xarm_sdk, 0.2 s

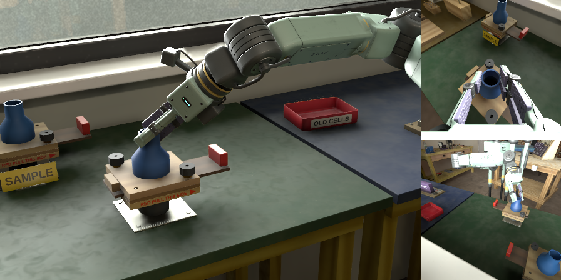R 493 512 153, 35 65 -67, 89 -46 2, 34. Camera -446 494 542, 91 -8 -40, -10 -100 -2
arm.set_servo_cartesian([492.8, 511.9, 153.3, 178.7, -47.8, 63.6])
arm.set_gripper_position(243)

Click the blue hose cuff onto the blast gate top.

arm.set_servo_cartesian([493.3, 511.1, 153.8, 178.8, -47.5, 63.5])
arm.set_gripper_position(322)
